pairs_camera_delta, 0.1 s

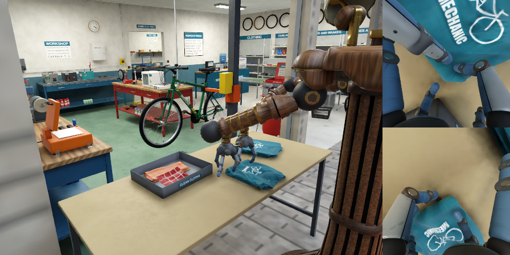R 381 229 1809, 9 97 23, 80 7 -60, 60, tips 0 -40 179, 146 0 158, 0 39 178, -146 0 157. L 237 270 1683, 8 97 22, 87 4 -50, 60, tips 0 40 179, 146 0 158, 0 -40 179, -144 0 160. Base. Camera 789, -3 -96 -29

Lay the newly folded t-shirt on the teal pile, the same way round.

R: position x=+0 y=+8 z=+2 rotation rx=+0.1 ry=-0.1 rz=+0.1 grip=+1 thumb thumb_x=+0 thumb_y=+0 thumb_z=+0 index index_x=+1 index_y=+0 index_z=-1 middle middle_x=+0 middle_y=+0 middle_z=+0 ring ring_x=+0 ring_y=+0 ring_z=+0 | L: position x=+0 y=+7 z=+1 rotation rx=+0.1 ry=+0.0 rz=+0.1 grip=+1 thumb thumb_x=+0 thumb_y=+0 thumb_z=+0 index index_x=+0 index_y=+0 index_z=+0 middle middle_x=+0 middle_y=+0 middle_z=+0 ring ring_x=-3 ring_y=+0 ring_z=-3 | base forward=+0 left=+0 turn_left=+0.0
